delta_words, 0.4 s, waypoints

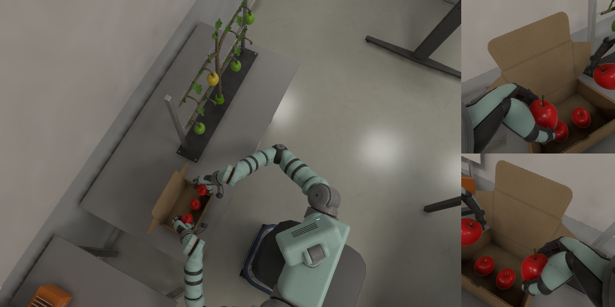R -114 1410 303, -20 91 -35, -88 -1 48, 44, tips 12 10 105, 17 67 105, 3 67 105. L -180 1410 167, 17 91 37, 91 0 -41, 45, tips 12 -8 104, 18 -66 105, 4 -65 105. Base. Camera 1576, 1 95 32, 100 -1 0

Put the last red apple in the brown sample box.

R right 1 away 2 tipaway 0 close 15t501519497i499488498m500493498 L right 1 away 2 tipaway 0 close 15t502481498i499512498m500507499 B500513500
